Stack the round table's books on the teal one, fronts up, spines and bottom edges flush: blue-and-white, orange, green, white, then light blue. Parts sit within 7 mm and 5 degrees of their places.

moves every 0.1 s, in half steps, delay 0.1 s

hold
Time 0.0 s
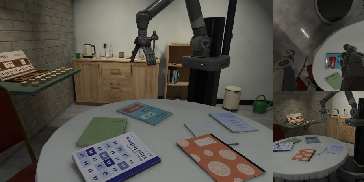C517 R510544581500600500574500432153t500408676i530590678m500590678r470590678e589422609

Rt500498499i500503499m500503499r500503499
Rt500490494i500510495m500510495r500510495
Rt500481487i500520488m500520488r500520488
Rt500475482i500524484m500524484r500524484
Rt500479484i500520486m500520486r500520486
Rt500487489
hold
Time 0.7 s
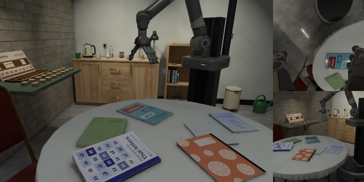C517 R510544581500600500574500432153t500387662i530613664m500613664r470613664e589422609

hold
hold
B502500497
B506500490
B511500479
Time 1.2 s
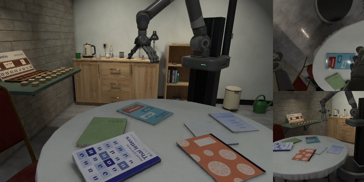C517 R510544581500600500573500432153t500381656i530618660m500618660r470618660e589422609

B517500469
R498500502 B523499460
B528499451
B532498444
B536498437
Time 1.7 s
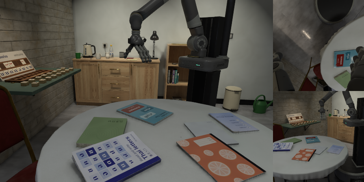C517 R497544590500600500564500423153t500381656i530618660m500618660r470618660e579422607

R500500502 B539498432
B542497427
B543497423
B544497423
B545497422
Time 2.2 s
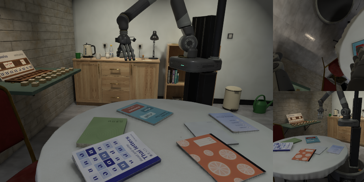C517 R474544614500600500541500409153t500381656i530618660m500618660r470618660e558422608

B545496422
B543497425
B541497430
B538497434
B534497439
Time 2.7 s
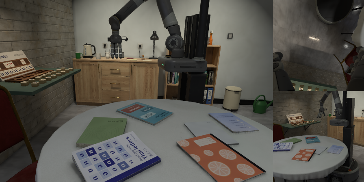C517 R457544645500600500513500401153t500381656i530618660m500618660r470618660e536422616

B530498448
B526498457
R500500498 B521499465
B516499473
B510499482
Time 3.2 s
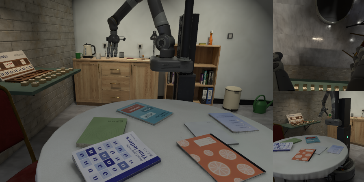C517 R451544668500600500494500400153t500381656i530618660m500618660r470618660e523422624

R500498498 B505499492
B505499501
B511499508
R498502500 B521499515
B531500524
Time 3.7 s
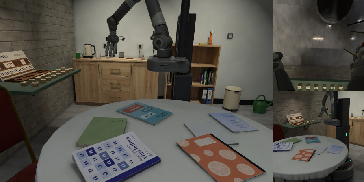C517 R448543671500600500491500400153t500381656i530618660m500618660r470618660e518422626

R496502497 B539501533
B546501539
B553502542
R498500500 B559502547
B563503549
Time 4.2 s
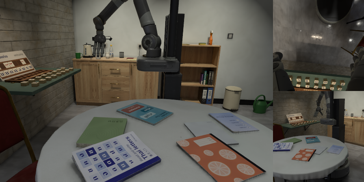C517 R419544659500600500502500400153t500381656i530618660m500618660r470618660e494422621

B566504551
B568504552
B568504550
B567504549
B565504547
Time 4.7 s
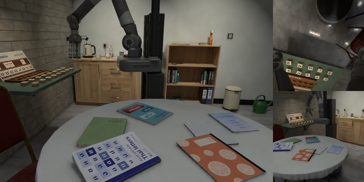C517 R375544631500600500521500402153t500381656i530618660m500618660r470618660e456422608

B562503543
B557503539
B551503535
B544502530
B536502523
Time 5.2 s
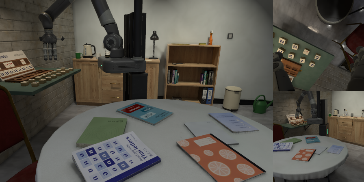C517 R340544600500600500537500407153t500381656i530618660m500618660r470618660e424422591

B528502519
R503498505 B519501512
B509501504
B502501503
R502498500 B500501508
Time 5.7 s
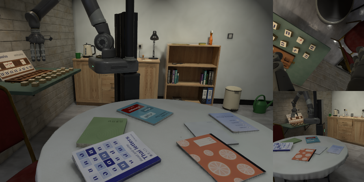C517 R328544587500600500543500410153t500381656i530618660m500618660r470618660e411422582

B500501517
B500501525
R500500498 B500501533
B500501539
B500501545
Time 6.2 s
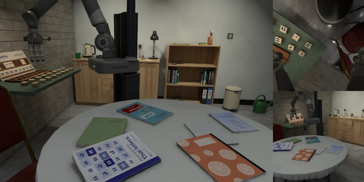C517 R328544577500600500549500413153t500381656i530618660m500618660r470618660e412422579

B500501551
B499501557
R500500498 B499501563
B500501568
B500501571
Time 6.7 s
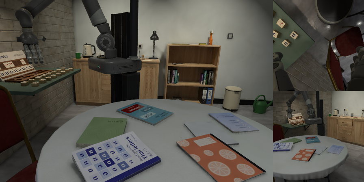C517 R333544551500600500565500424153t500381656i530618660m500618660r470618660e414422570

B500501574
B499501578
B499501580
B499501582
B500501582
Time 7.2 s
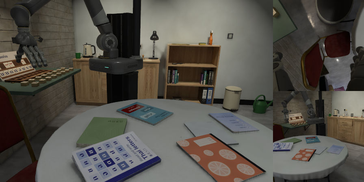C517 R349544516500600500584500446153t500381656i530618660m500618660r470618660e421422557

B500501582
B499501581
B499501579
B499502578
B499502574
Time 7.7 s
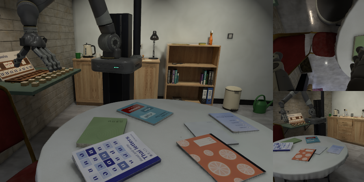C517 R376544485500600500597500475153t500381656i530618660m500618660r470618660e432422547

B499502571
B499502567
B499502561
B499502556
B499502550
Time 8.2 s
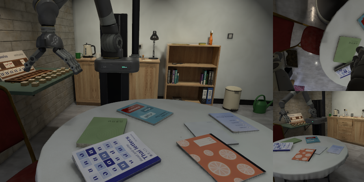C517 R406544466500600500600500502153t500381656i530618660m500618660r470618660e444422541

B499502544
B499502537
B499502530
R498500502 B499502523
B500502515
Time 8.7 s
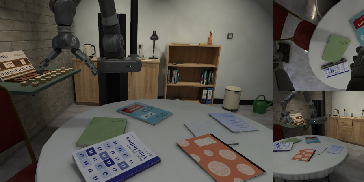C517 R425544459500600500598500517153t500381656i530618660m500618660r470618660e451422539

B500502507
R498500500
hold
hold
hold
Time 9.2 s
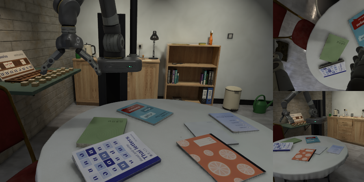C517 R428544459500600500598500520153t500381656i530618660m500618660r470618660e452422539

R504504499500510500500t500502502i500498501m500498501r500498501 B500500500
R507506497500520500500t500505505i500495503m500495503r500495503
R511510494500528500500
R513512492500536500500t500506505i500495502m500495502r500495502
R515512492500538500500t500505504i500496502m500496502r500496502
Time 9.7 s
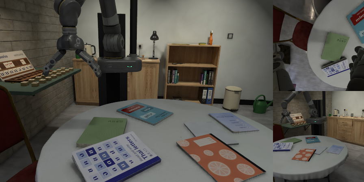C517 R430545458500600500600500507153t500384659i530615663m500615663r470615663e453422538

R515512494500536500500i500496503m500496503r500496503
R515512494500536500500t500507504i500499501m500499501r500498501
R513512494500538500500t500501501
R513512492500538500500i500499500m500499500r500499500
R515514492498536500500
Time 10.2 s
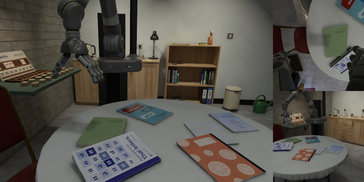C517 R434549456500600500595500470153t500391664i530610665m500610665r470609665e454424535

R515514492498536500500i500499501m500499501r500500501
R513512494500536500500
R515512492500536500500
R515514492500538500500
R513514494500538500500
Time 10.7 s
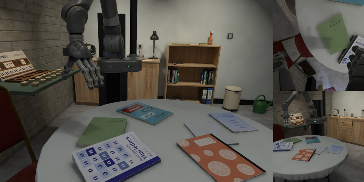C517 R438552454500600500579500439153t500389663i530609666m500609666r470610666e457425531

R513514494500536500500
R515514494498536500500
R515514492498538500500
R515514492500536500500
R513514494500536500500
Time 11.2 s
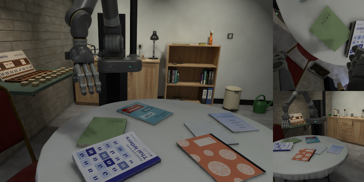C517 R442556452500600499551499414153t500389663i530609666m500609666r470609666e459426528

R515514494500536500500
R515514494500538500500
R513516492500538500500
R513516492498536500500
R515514492498536500500
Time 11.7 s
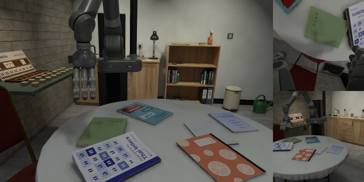C517 R446561450500600500517500402153t500389663i530609666m500609666r470609666e463428524

R515516494500536500500
R515516492500536500500
R513516492500536500500
R515516494500538500500
R515518494500538500500
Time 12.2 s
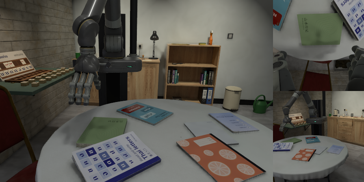C517 R450565448500600500482500402153t500389663i530609666m500609666r470609666e467431520

R515518492498536500500
R513518494498536500500
R513518494500536500500
R515518492500536500500
R515518492500538500500
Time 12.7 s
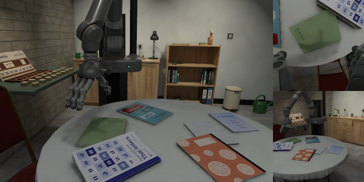C517 R454570446500600500448500415153t500389663i530609666m500609666r470609666e472434517

R513518492500538500500
R513520494500536500500
R515522494498536500500
R515522492498536502500
R513524494500536502500
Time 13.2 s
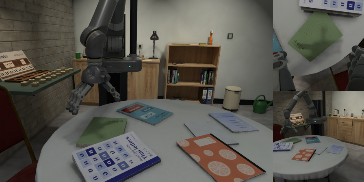C517 R458575444500600500421500439153t500389663i530609666m500609666r470609666e478438513

R515524492500538500500
R515526492500538500500
R513526492500536500500
R513530494498536500500
R515534494498536500500
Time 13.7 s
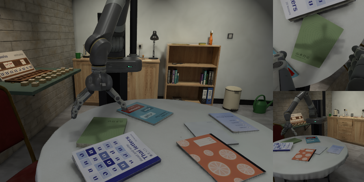C517 R462582442499600500404499471153t500389663i530609666m500609666r470609666e484443508

R513536494500536500500
R513540494500532500500
R511542494500526500500
R507540497498518500500
R504536499498510500500
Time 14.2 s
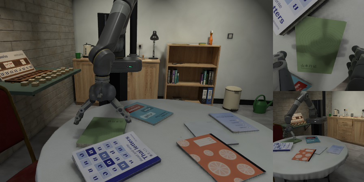C517 R465593440499600501400499503153t500389663i530609666m500609666r470609666e490451502

R502520500
R500506500
R498500500500500500500
hold
hold
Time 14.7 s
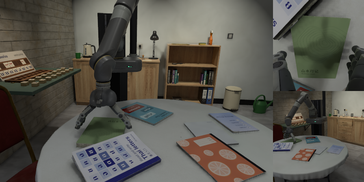C517 R466598440499600500400499508153t500389663i530609666m500609666r470609666e491454500

hold
R500504500
R498508500
R498510500
R498510500
